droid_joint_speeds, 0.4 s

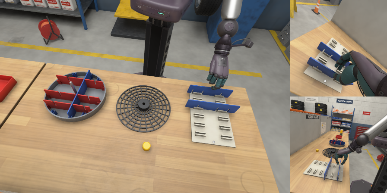R joints -100 61 -40 103 -11 3 75, 323 455 92, 5 1 -100, 94 34 5, 17, tips 15 31 124, 24 63 126, 7 62 126, -10 40 66, -21 39 60. Torso joints 826. Base. Camera 893 352 630, -54 -22 -82, -45 89 5

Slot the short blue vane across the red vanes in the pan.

[0.00, 0.17, 0.01, -0.06, 0.07, -0.08, 0.05, 1.00, 0.000, 0.018, 0.000, 0.000, -0.026, 0.001, 0.000, -0.027, 0.000, 0.000, 0.000, 0.000, 0.000, 0.000, 0.000, 0.000, 0.000, 0.000, 0.000]
